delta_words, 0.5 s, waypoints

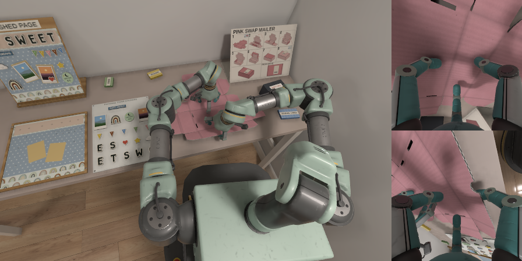R 152 762 498, -10 93 35, -70 18 -69, 61, tips 0 -36 138, 37 22 139, -32 18 138. L 118 800 657, 7 99 9, -88 2 47, 73, tips 0 46 147, 36 -20 143, -40 -23 146. Base. Camera 822, 6 85 52, 100 -7 0

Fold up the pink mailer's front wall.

R left 18 up 7 away 65 tipaway 2 close 9t500500500i488492496m500500499 L left 2 down 18 away 4 tipaway 2 open 10t500500500i511493508m500499500 B500500500
